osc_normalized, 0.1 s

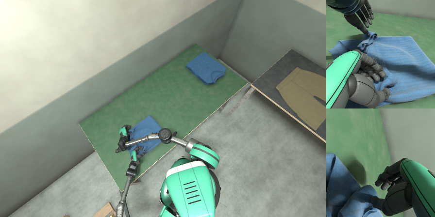R 681 -135 71, -9 -62 -78, 96 -27 10, 21, tips 15 29 124, 21 65 126, 4 65 126, -12 65 122, -28 67 109. L 482 -57 66, -26 -71 -65, -94 35 0, 23, tips 15 -28 124, 21 -65 125, 4 -66 125, -13 -66 121, -28 -68 110. Base. Camera 182 24 1366, 24 -34 -91, -87 -50 -4

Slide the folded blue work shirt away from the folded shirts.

[0.007, 0.018, 0.017, 0.019, -0.011, 0.000, 0.43, 0.000, -0.010, -0.002, 0.000, 0.007, 0.000, 0.000, 0.007, 0.000, 0.000, 0.010, 0.000, 0.000, 0.006, 0.000, 0.006, 0.020, 0.016, 0.018, -0.021, 0.000, 0.39, 0.000, 0.000, 0.000, 0.000, 0.000, 0.000, 0.000, -0.011, 0.000, 0.000, 0.000, 0.000, 0.000, -0.011, 0.000, 0.000, 0.000, 0.000]
